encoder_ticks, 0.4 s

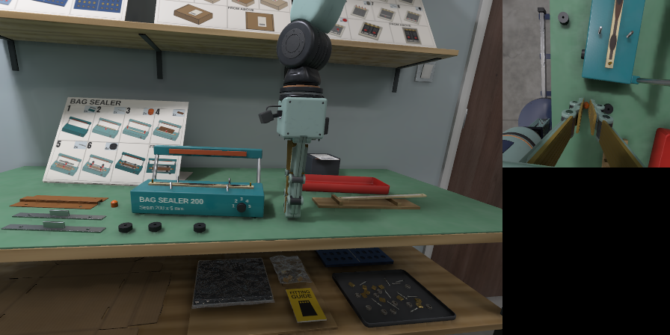R joints 49 28 135 0 17 -42, 369 -396 29, -1 0 -100, -13 -99 0, 14. Torso joints 25. Base. Camera 540 101 237, -14 -96 -23, -99 13 4
2610,2368,3587,2045,2242,1573,14,25,0,0,2048

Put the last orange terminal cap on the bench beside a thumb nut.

2609,2371,3589,2043,2234,1575,8,25,0,0,2048
